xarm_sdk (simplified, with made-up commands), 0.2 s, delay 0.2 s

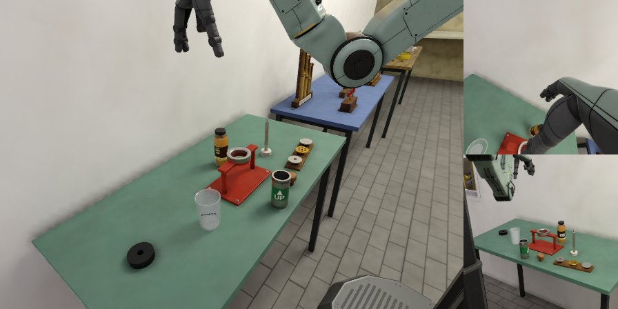R 610 374 1308, 0 0 -100, 100 0 0, 115, tips 19 -13 147, 30 125 149, 8 126 150, -13 49 80. Camera 94 780 1401, 61 -60 -52, -71 -70 -3
arm.set_servo_cartesian([609.9, 373.9, 1308.4, -180.0, 0.0, 90.0])
arm.set_gripper_position(850)
arm.move_thumb(19.4, -13.1, 147.5)
arm.move_index(30.4, 125.0, 149.2)
arm.move_middle(8.0, 125.7, 149.9)
arm.move_ring(-13.2, 48.6, 80.3)

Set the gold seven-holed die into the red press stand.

arm.set_servo_cartesian([602.9, 320.9, 1285.6, -182.9, -1.2, 90.1])
arm.set_gripper_position(750)
arm.move_thumb(19.4, -3.5, 148.6)
arm.move_index(30.3, 112.6, 150.3)
arm.move_middle(8.0, 115.9, 149.9)
arm.move_ring(-13.1, 48.7, 80.6)
